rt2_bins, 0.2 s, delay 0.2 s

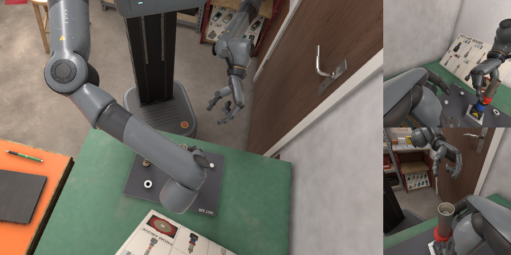R 527 -66 128, -48 -19 -86, -22 97 -10, 17, tips 15 23 123, 26 69 125, 6 44 66, -13 40 58. L 433 80 167, 23 -75 -61, -95 -30 0, 28, tips 17 -16 123, 26 -76 125, 6 -44 74, -13 -40 66. Camera 744 -187 864, -37 22 -90, 33 94 10

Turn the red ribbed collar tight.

0 128 126 128 127 127 58 247 128 128 128 128 128 128 128 129 127 128 128 128 128 128 128 128 128 128 181 128 128 128 128 128 128 128 128 128 128 128 128
